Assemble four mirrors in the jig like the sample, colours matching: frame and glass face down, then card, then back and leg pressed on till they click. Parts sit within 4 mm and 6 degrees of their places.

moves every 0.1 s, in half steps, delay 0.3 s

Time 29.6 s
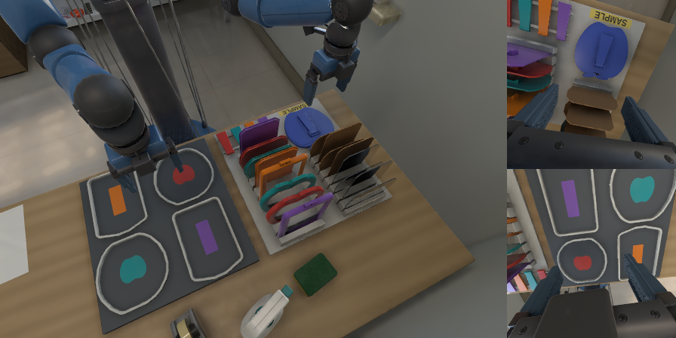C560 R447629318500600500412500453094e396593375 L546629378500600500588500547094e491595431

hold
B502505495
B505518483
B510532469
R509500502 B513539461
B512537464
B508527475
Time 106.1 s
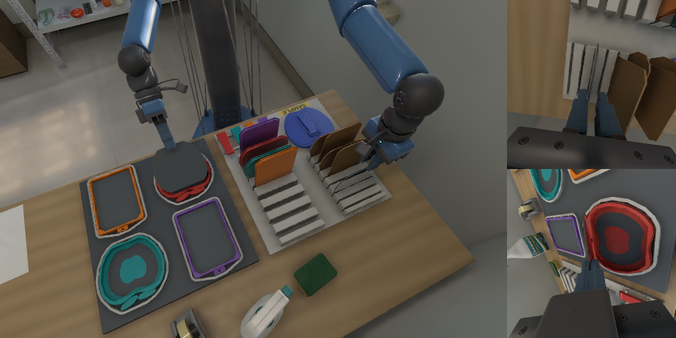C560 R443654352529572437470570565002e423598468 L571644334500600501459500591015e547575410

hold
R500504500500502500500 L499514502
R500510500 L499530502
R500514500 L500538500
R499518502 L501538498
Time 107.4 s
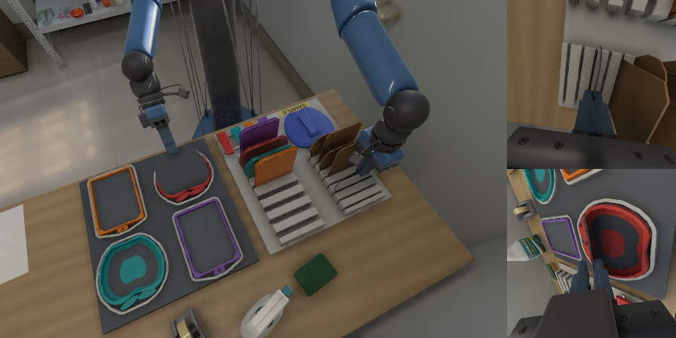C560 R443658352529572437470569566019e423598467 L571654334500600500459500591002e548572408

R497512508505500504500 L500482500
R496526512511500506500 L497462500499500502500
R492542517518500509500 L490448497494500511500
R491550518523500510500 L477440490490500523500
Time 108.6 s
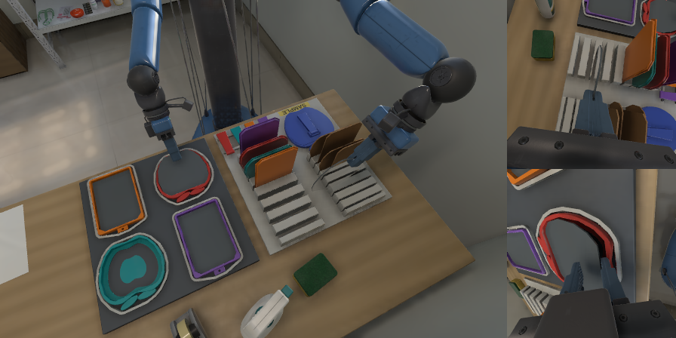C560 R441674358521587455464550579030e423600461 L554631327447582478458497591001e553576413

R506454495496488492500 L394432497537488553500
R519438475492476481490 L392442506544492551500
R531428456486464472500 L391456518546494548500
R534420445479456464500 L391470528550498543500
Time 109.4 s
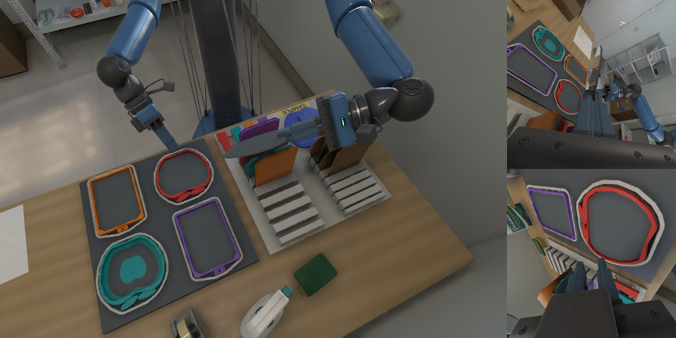C560 R446652351554571455457569559020e426601458 L509605328405530493472426561001e545574409

R505414474457460464500 L454500520522506511500
R506416479455462463500 L480500510509504504500
R512418484455464463500
R517420488455466463500
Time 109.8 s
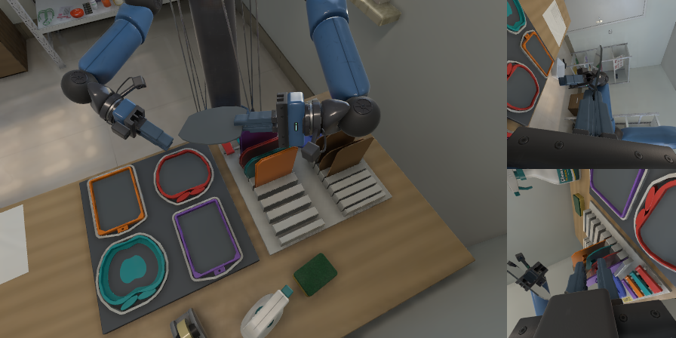C560 R448634343584539462467592522020e425602443 L489605336401513506490407534001e537576409

R524430491458468466500
R525442494465474471500
R520460497477482480500 L500498500500500503500
R513480500487490490500
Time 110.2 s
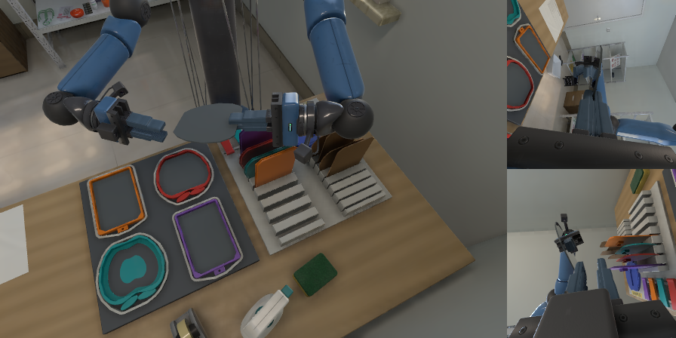C560 R451616339598504480493598483020e420601428 L488605337401512508491406533001e536576408

R507492500495496496500
hold
hold
L499500502
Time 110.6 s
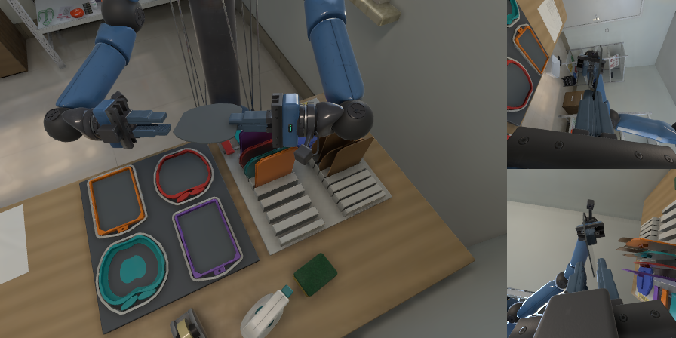C560 R455609339599489492508594468020e418599419 L488605336401511508492406532001e536575408

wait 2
R514498501
R530496500
R538494499
R538494499
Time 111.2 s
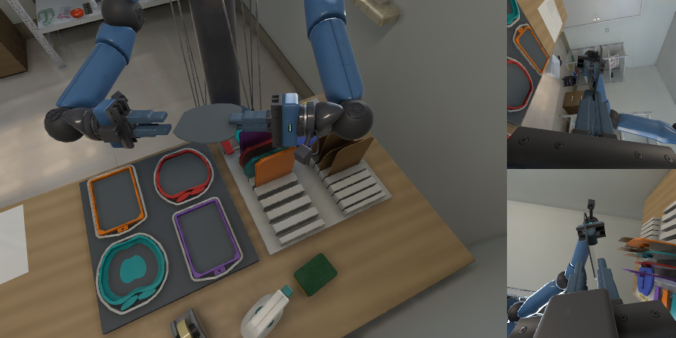C560 R455609339599489492508594468020e418599419 L488605336401511508492406532001e536575408

R527496501
R512498501499500502480
hold
R500500500
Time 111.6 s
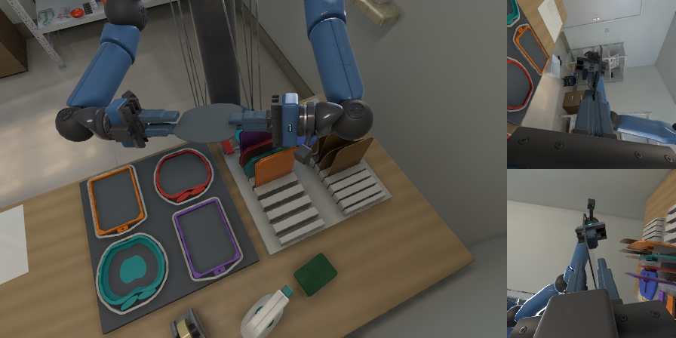C560 R463608338599489493508594468020e420599420 L488605337401511508492406532001e536575408

hold
hold
hold
L502498501500500500514
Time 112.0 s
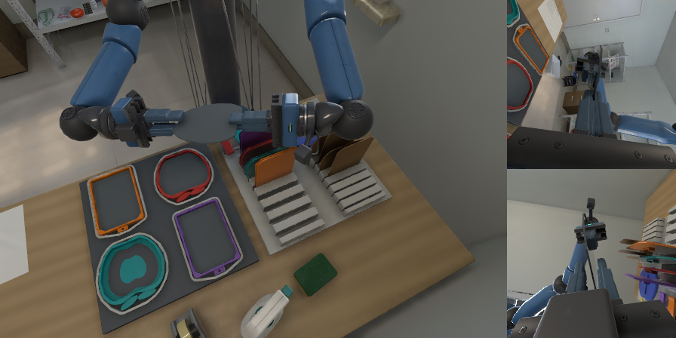C560 R464608338599489493508594468019e420600420 L488605336401511508492406532001e536575408

hold
hold
hold
R497498500 L502500501
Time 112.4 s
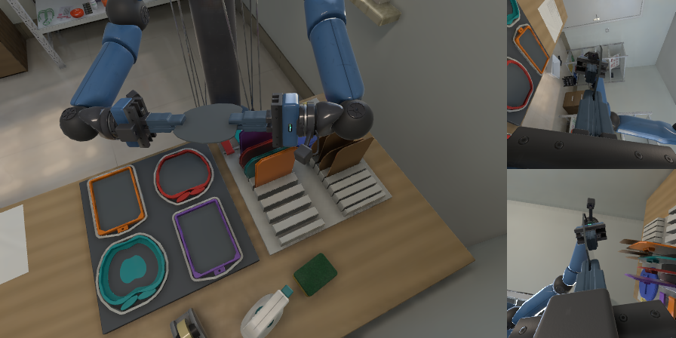C560 R464608338599489493508594468002e420600420 L488605336401511508492406532001e536575408

R485502496503504500500 L514502501498500496500
R471512488506508502500 L533508503494502491500
R461530465516516509500 L554522511486506479500
R452546441525528517500 L571538516478510466500
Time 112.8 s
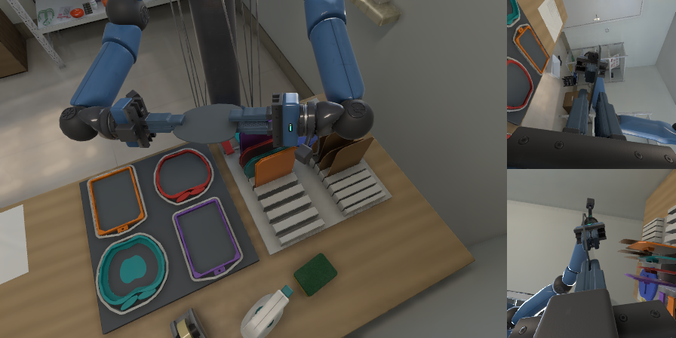C560 R464608338599490493507594468002e420600420 L488605337401511508492406532015e536575408

R448562420533538523500 L581548519471514455500
R446574409538544526500 L587552521467516447500
R443580406541548526500 L593550520467518445500
R439580408539550525500 L595542520468520443500
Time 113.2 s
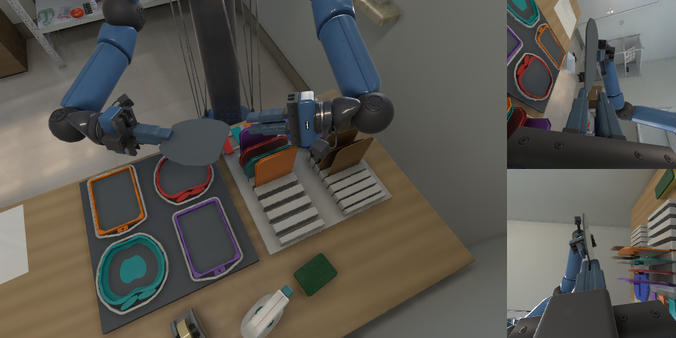C560 R456614331598498479497598479002e418599419 L499610338404527510479412543015e540576409

R437582411536550525500 L598536520470520440500
R431582415533552525500 L601534522473520439500
R426582419531556526500 L602532528476522439500
R423578426526556525500 L603530533479524439500
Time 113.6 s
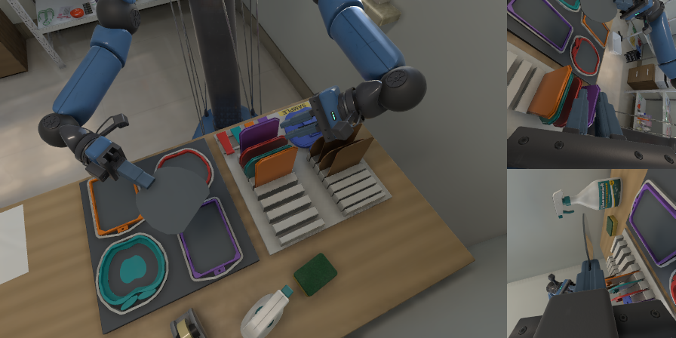C560 R443632311583526451477597513002e416598414 L520621342425565509456440566015e543580414

R430562439519548522500 L600530544483524439500
R443548456514538518500 L594530552489524442500
R464528475509524512500 L575526547495522454500
R484510491504512505500 L551520536498516466500
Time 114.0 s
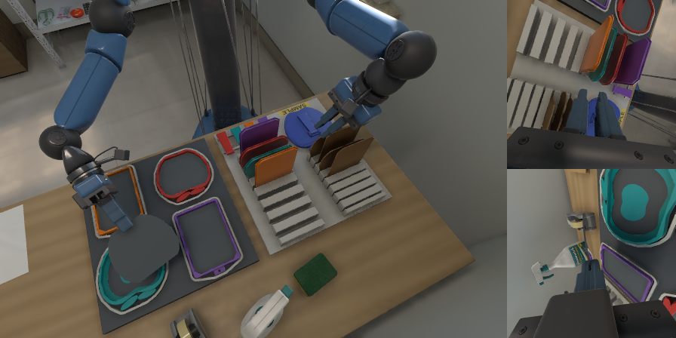C560 R427650293552553433472585545002e415595406 L543628348463593503448477583015e542586422

R497502498 L524510521499508482500
L507504508
hold
hold
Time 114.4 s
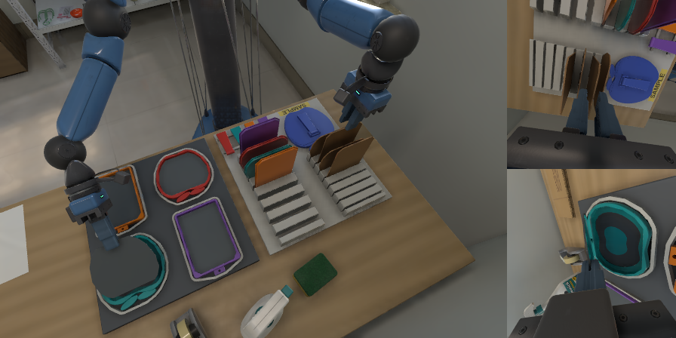C560 R418657287533562429475579556002e415593402 L559633357498600500458499591015e539592432

hold
hold
R499504502 L499514502
R500510500 L500530500
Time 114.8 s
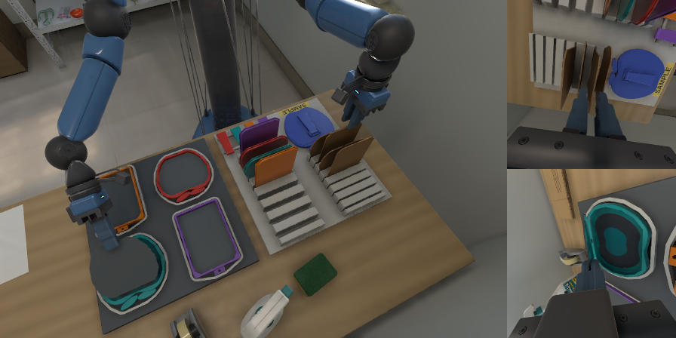C560 R419657286533562429475578557002e415593402 L560634358500600500459500591015e539593433

R500514500 L500540500
R500516500 L500540500
R500516500 L500530500
R500510500497500500528 L500516500500500500484
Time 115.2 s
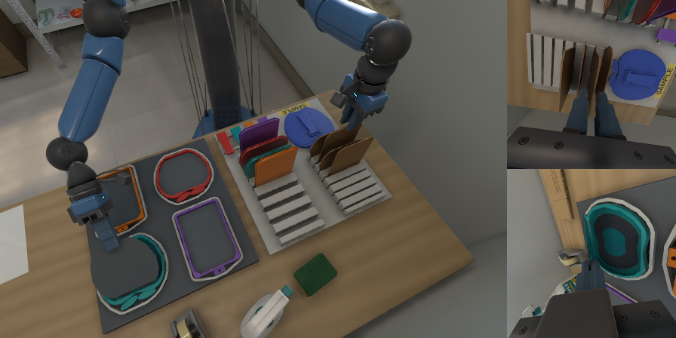C560 R418658286533562429475579557002e415592401 L560637358500600500459500591015e539593434

hold
R499500502500500500500
hold
hold
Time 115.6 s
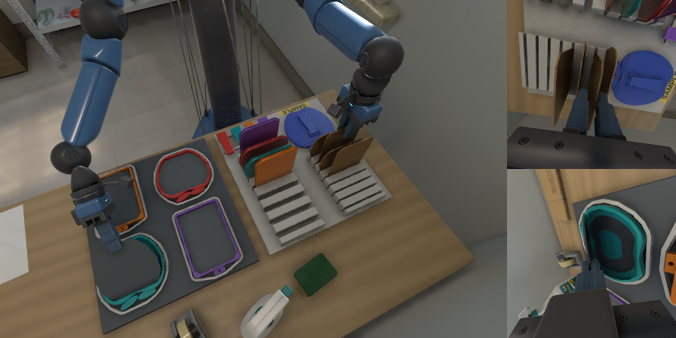C560 R419662286533561428475579556002e415591399 L560644358500600501459499591015e538593434

L499500502
hold
hold
R500502500502500501500 L499496502
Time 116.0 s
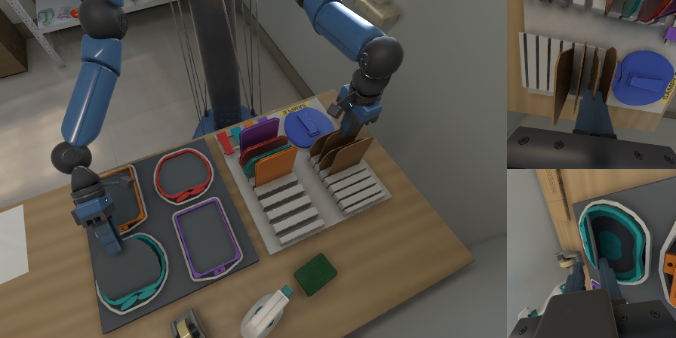C560 R418662286533561428475579556030e415591399 L560644358500600500459500591001e538593435

R499514504511500506500 L500480500
R497528508520500510500 L502464501499500502500
R494540511527500513500 L503452502494500511500
R494546511530500513500 L506450505490500523500
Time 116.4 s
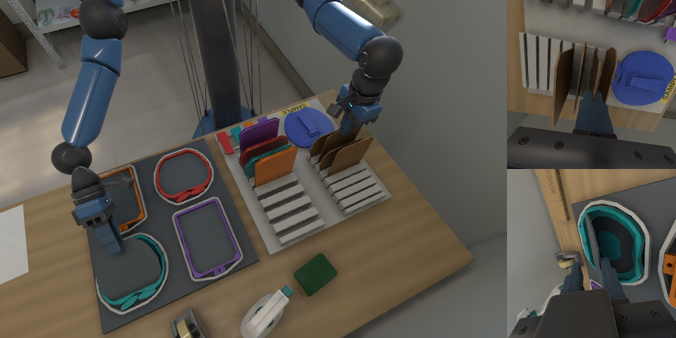C560 R418662286532563429474578557030e415591399 L560643358500600500459500591001e538594435

R497536510524500511500 L514458505484500538500
R497520510515500507500 L520468507478500551500
R495508514508500503500 L522472511474500561500
R493498515 L522472511471500561500
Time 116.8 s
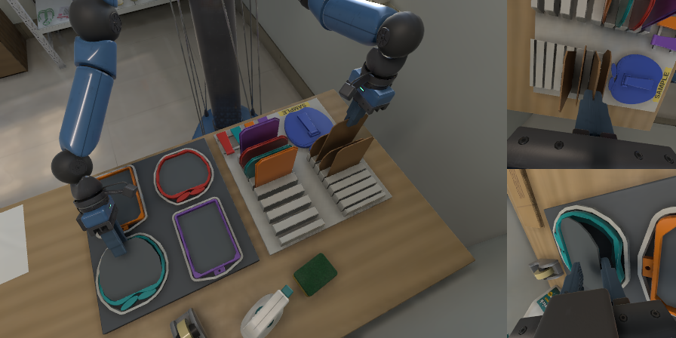C560 R417671288526578443467562571030e415587391 L561633359488599494459501591001e540593435

R492492517 L516464505472500559500
R494482518 L509454494474500558500
R503464520498492496500 L492438471477500550500
R514448521494484488490 L472422451482498544500
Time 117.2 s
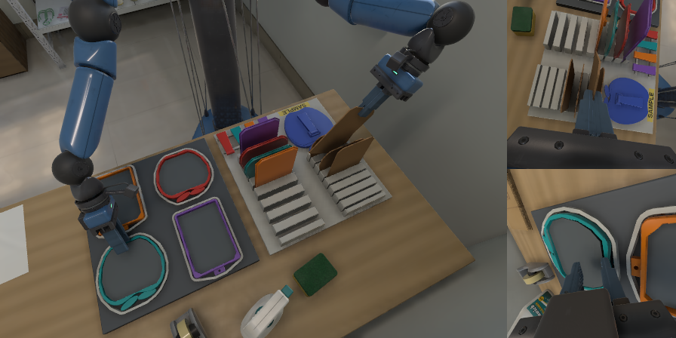C560 R416673291524582447466558574030e415586390 L566627361447581476459500591001e550593439

R532432527487472477500 L453412439488498539500
R548420536480460470500 L440408437495500539500
R551414549474452465500 L426416441507504543500
R548410556469450461500 L415432450519506545500
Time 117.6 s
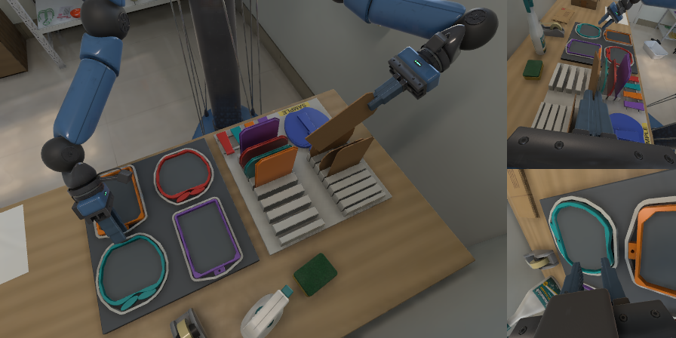C560 R418664296533578447464562569030e415591400 L563612353422552465458499591001e557589436

R544408564465452461500 L402462460534508541500
R542408567461454462500 L395494470546510535500
R542410570458456463500 L391522482556512525500
R543412573457458464500 L392540493561512516500
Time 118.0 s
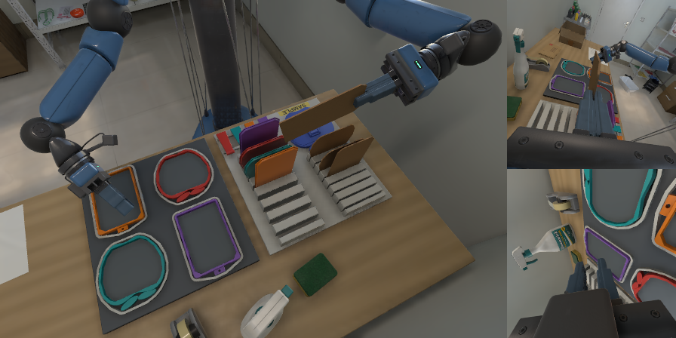C560 R429645307568555451463583541020e414595409 L546596341408527471464477591001e557584427

R545414577455460463500 L392546500562512512500
R549418578454460465500 L390542502564514509500
R550428573457462467500 L390526499561512509500
R547442564463468472500 L398508492554508508500
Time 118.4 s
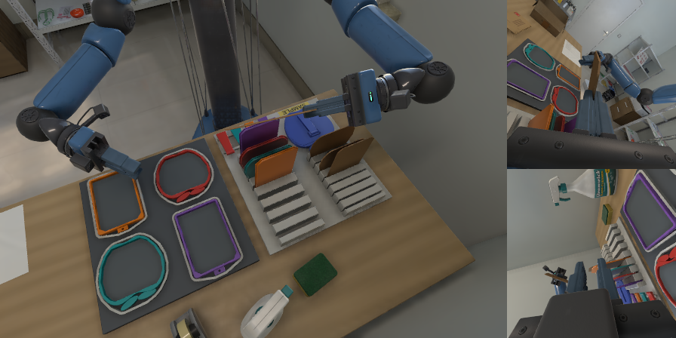C560 R438625323592520466479598502020e414598415 L521601338402519490480435573001e550581418

R532462544475478481500 L422496491538506506500
R517478523486488489500 L449488491524504505500
R507490510495494494500 L476492495513500503500
hold
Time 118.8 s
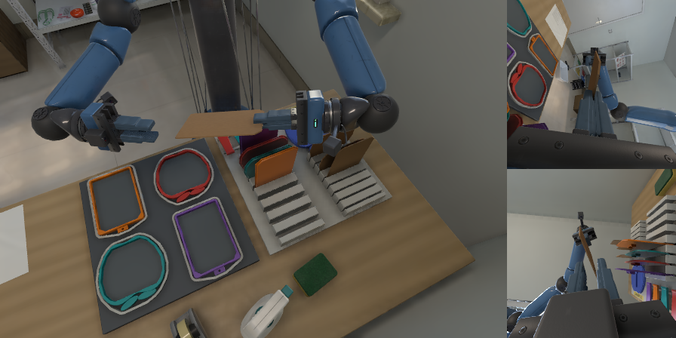C560 R449611337599493488504596471020e416599418 L498606337401513506490409540001e541577410

hold
hold
hold
hold
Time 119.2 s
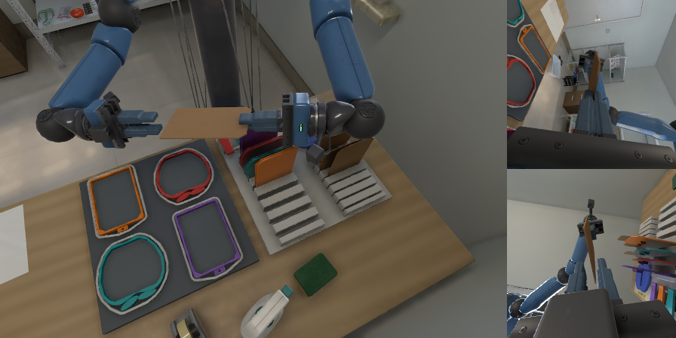C560 R450610339599489493508594468020e416599418 L493605336401511507492406532001e539574407

hold
L501500498
hold
hold
L500498500
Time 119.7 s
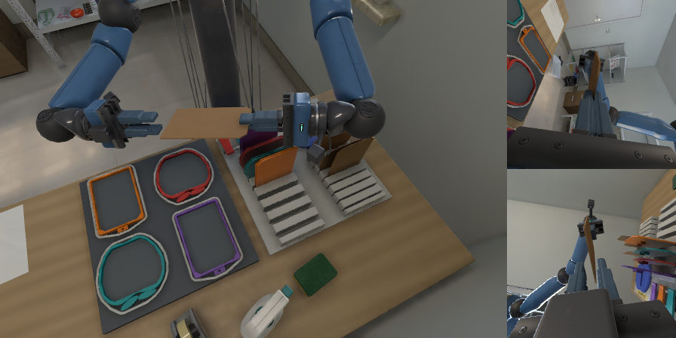C560 R450610339599489493508594468020e416599418 L493605336401511507491406532001e539574407

hold
R508498499
R522496497
R534496498
R540496498
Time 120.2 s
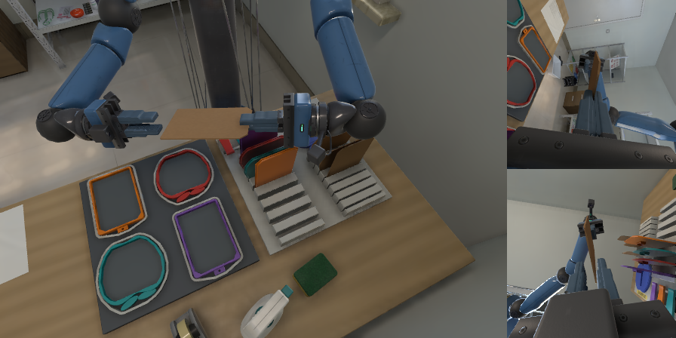C560 R450610339599489493508594468020e416599418 L493605336401511507492406532001e539574407

R534496498
R518496499
R507498500500500500480
hold
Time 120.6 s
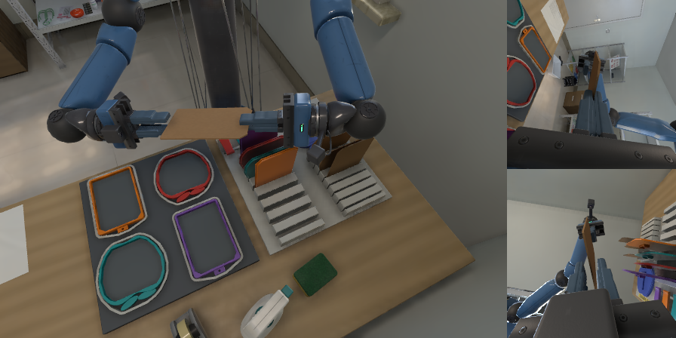C560 R458609338599489493508594468020e418599419 L493605336401511507492406532001e539574407

hold
hold
hold
hold
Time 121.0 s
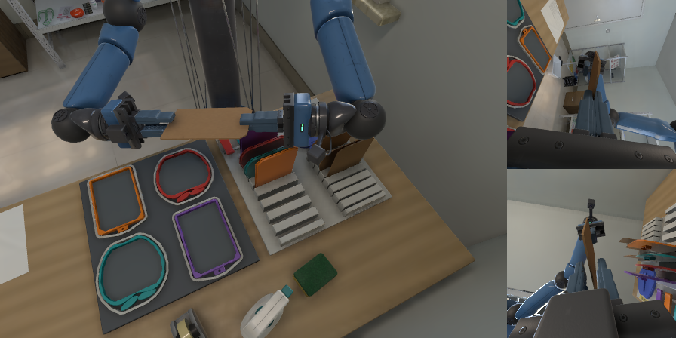C560 R459609338599489493508594468020e419599419 L493605336401511507491406532001e539574407

L499498502500500500515
hold
hold
L500500500
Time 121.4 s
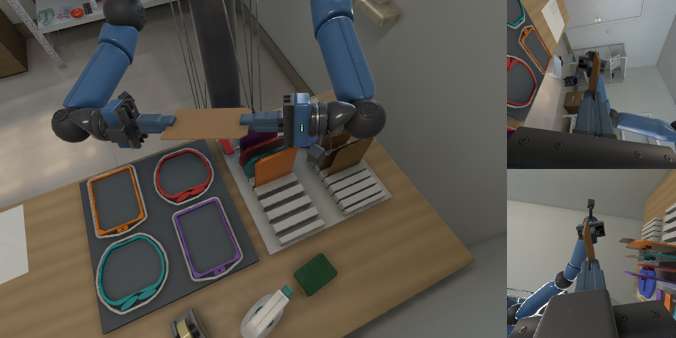C560 R459609338599489493508594468001e419599419 L493605336401512507491406532001e539574407

R500500500
hold
R490502500502500501500 L509500502498502499500
R476506499503504502500 L524502501497502498500
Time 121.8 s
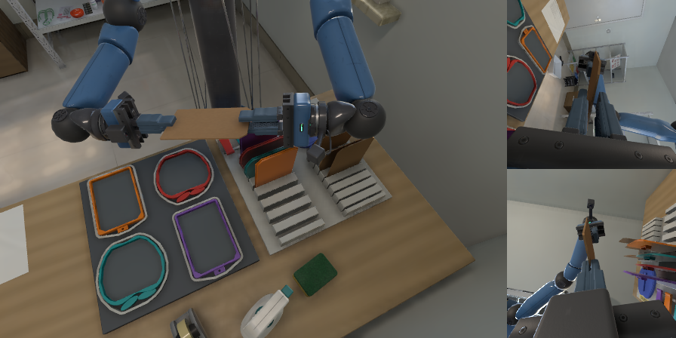C560 R459609338599489493508594468001e419599419 L493605336401512507491406532016e539574407

R456518494510512507500 L545510504490504487500
R440534490518522516500 L564524511483510472500
R428548483527534523500 L579538515476514459500
R419558478535542527500 L586544515470518450500
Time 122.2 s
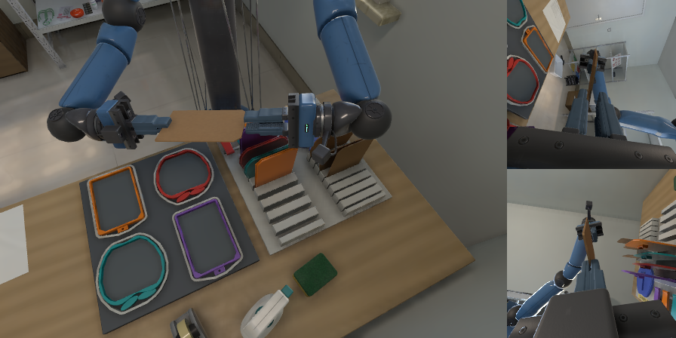C560 R455610338599490490506595470001e418599419 L497605336401514508490407534016e540573406

R415564480537546528500 L589546515468520446500
R412564483538550529500 L594546512468522443500
R410562486537552528500 L597542511470522440500
R406562491535552527500 L601538509473522439500
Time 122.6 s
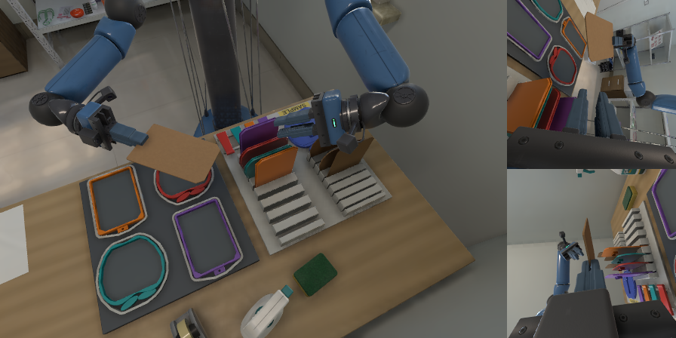C560 R439621334592513464484598493001e417601426 L515614338412547513467423554016e545572407

R402562496533554525500 L603538510475524441500
R400560502533556525500 L604536512476524439500
R406554508529552525500 L602536515479524439500
R420544512521544521500 L598536520482524441500
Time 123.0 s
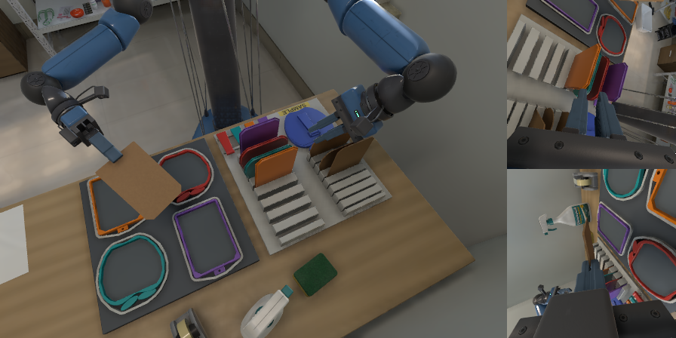C560 R418635332568543440469590530001e420602434 L537623341444582510450456575016e546576411

R444530510515530514500 L584534521486522449500
R471516505510516507500 L562526517492518461500
R489506502 L536518509495512476500
R498502499500502503500 L512508504
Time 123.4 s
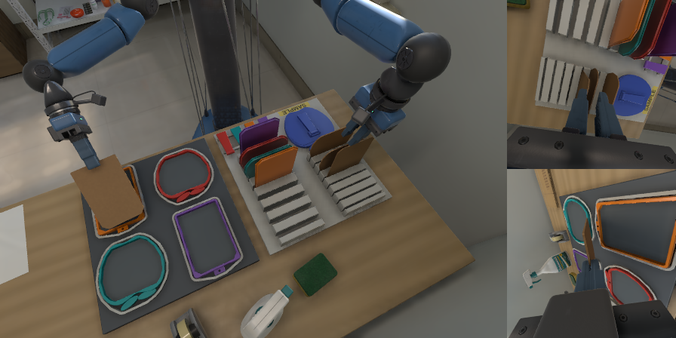C560 R399646334536564432471577557001e423602439 L559631344485599503453491588016e545582417

hold
hold
hold
hold
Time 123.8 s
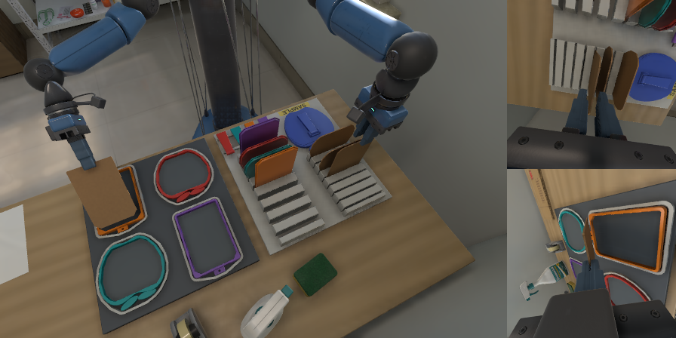C560 R396648334530567432472574561001e423602440 L566634346500600500459500591016e543586422

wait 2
L500502500
hold
L499500502
hold
L500502500
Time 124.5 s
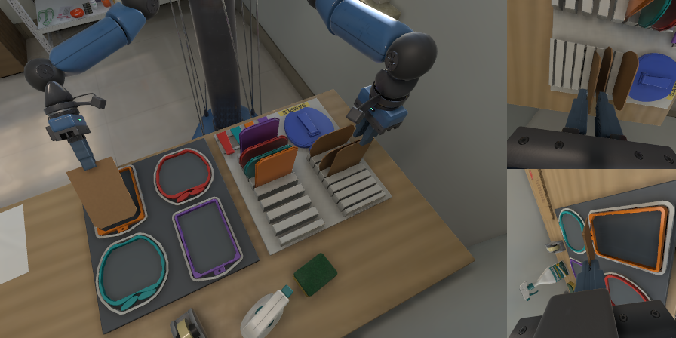C560 R397648334530567432472574561001e423602440 L566634346499600500459500591016e543586422

R500504500 L500514500
R502510501 L500528500
R502516501 L499538502500500497500
R502518501501500498500 L502540501
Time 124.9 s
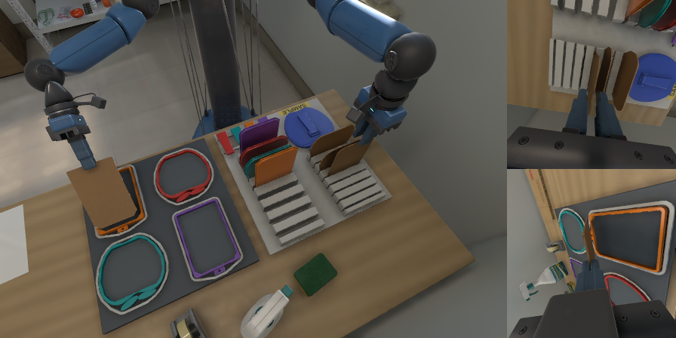C560 R397648334530567432472574561001e423602440 L565634346499600500459500591016e543586422

R499514502 L500528500
R499510502500500500529 L500514500500500500484
hold
R500502500
